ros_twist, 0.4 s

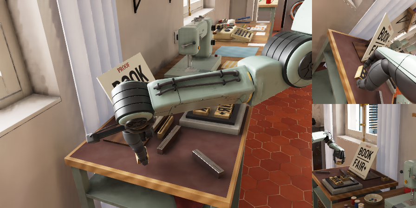R 627 105 60, -13 -16 -98, 39 -92 10, 28, tips 20 23 148, 20 87 150, 8 54 76, -14 51 68. Base. Camera 452 657 484, 20 -88 -44, -98 -19 -6

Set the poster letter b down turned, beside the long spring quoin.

twist: {linear: {x: -0.062, y: -0.009, z: -0.014}, angular: {x: -0.10, y: 0.20, z: -0.23}}
gripper: {position: 0.013}
thumb: {thumb_x: -0.001, thumb_y: 0.002, thumb_z: 0.000}
index: {index_x: 0.000, index_y: 0.000, index_z: 0.000}
middle: {middle_x: 0.000, middle_y: 0.000, middle_z: 0.000}
ring: {ring_x: 0.000, ring_y: 0.002, ring_z: 0.000}
cmd_vel: {linear: {x: 0.000, y: 0.000}, angular: {z: 0.000}}
